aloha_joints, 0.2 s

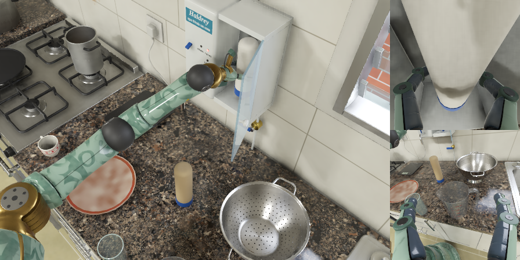R joints 29 55 4 144 97 -63 95, 303 -99 292, 43 85 -31, 88 -47 -7, 83, tips 0 -50 96, 0 49 97. L joints 93 50 -43 44 -152 54 -67, 560 551 363, 74 58 -34, 62 -79 0, 44, tips 0 27 96, 0 -27 96. Torso joints 438. Camera 411 -214 1010, 1 65 -76, 100 -1 0
[1.617, 0.879, -0.757, 0.765, -2.656, 0.937, -1.172, 0.53, 0.000, 0.027, 0.096, 0.000, -0.027, 0.096, 0.500, 0.957, 0.076, 2.510, 1.687, -1.097, 1.651, 1.00, 0.000, -0.050, 0.096, 0.000, 0.049, 0.097, 0.438]

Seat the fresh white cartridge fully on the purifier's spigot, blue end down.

[1.619, 0.878, -0.757, 0.761, -2.656, 0.935, -1.175, 0.35, 0.000, -0.006, 0.082, 0.000, 0.018, 0.069, 0.500, 0.957, 0.076, 2.510, 1.687, -1.097, 1.650, 1.00, 0.000, -0.049, 0.096, 0.000, 0.049, 0.097, 0.438]
